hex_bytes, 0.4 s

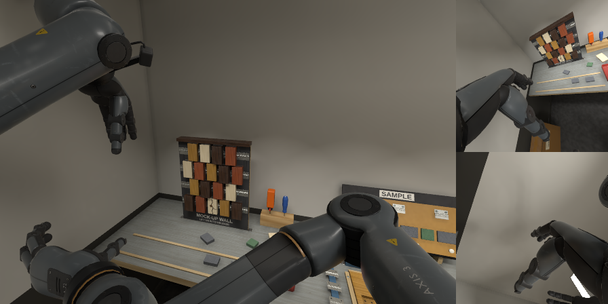R -260 271 325, -24 15 96, -97 -14 -22, 96, tips 17 -13 122, 29 106 123, 6 107 125, -18 107 121. L -221 105 440, -1 100 0, 25 0 -97, 96, tips 17 13 122, 29 -106 123, 6 -107 125, -18 -107 121. Base. Head -16 17. Camera 798, 0 28 96, 100 0 0

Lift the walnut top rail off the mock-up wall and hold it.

800800800800800800000800800800800800800800800800800800800800800800800800800000800800800800800800800800800800800800A8F80B874800800
